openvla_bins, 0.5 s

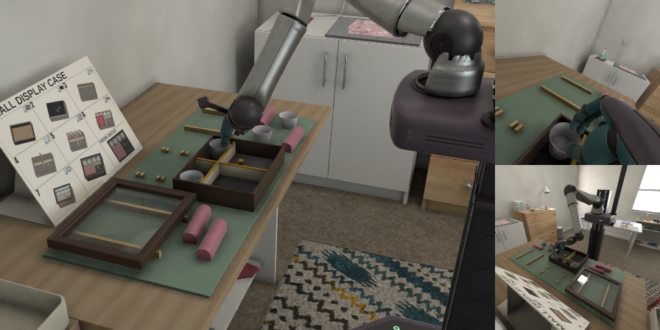R -62 -72 1612, -30 65 70, 15 -69 71, 18, tips 15 30 124, 24 63 125, 7 64 126, -10 40 66, -21 39 60. Base. Camera 1599, 0 -87 -49

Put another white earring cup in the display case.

196 99 176 126 99 77 49 128 128 128 128 128 128 128 128 128 128 128 128 128 128 128 128 128 128
